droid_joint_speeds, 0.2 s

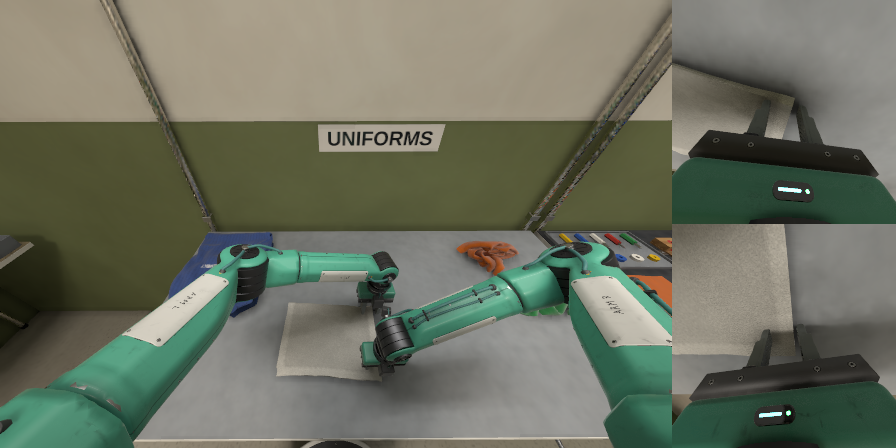R joints 75 33 -123 122 49 -61 -80, 371 -114 819, 7 8 -99, 6 -100 -8, 37. L joints 69 -4 -103 66 -103 78 78, 535 -117 820, -8 9 -99, 6 -99 -9, 40. Torso joints 735. Base. Head 0 40. Camera 140 -2 1536, 76 0 -64, 0 -100 0

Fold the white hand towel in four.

[-0.01, -0.01, 0.00, -0.01, -0.01, 0.00, 0.01, 0.66, 0.00, 0.00, 0.00, 0.00, 0.00, 0.00, 0.00, 0.64, 0.000, 0.000, 0.000, 0.00, 0.00, 0.00]
